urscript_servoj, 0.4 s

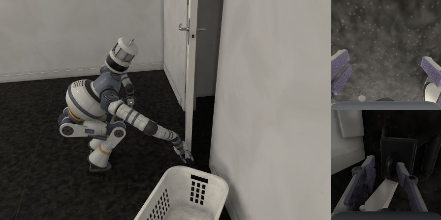R joints 114 38 68 74 -134 -35 158, 621 -262 148, 45 0 -89, -89 0 -45, 40. L joints 145 84 28 135 -134 -54 65, 281 330 214, 0 0 -100, 0 -100 0, 120. Torso joints 13. Camera 183 -1819 1533, 15 84 -52, 98 -18 -1
servoj([1.9932, 0.6649, 1.1804, 1.2846, -2.3331, -0.6031, 2.7652]) # right
rq_move(171) # right
servoj([2.5392, 1.4660, 0.4879, 2.3501, -2.3321, -0.9427, 1.1326]) # left
rq_move(0) # left
set_torso([0.013])

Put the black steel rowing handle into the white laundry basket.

servoj([1.9937, 0.6652, 1.1803, 1.2858, -2.3342, -0.6036, 2.7661]) # right
rq_move(255) # right
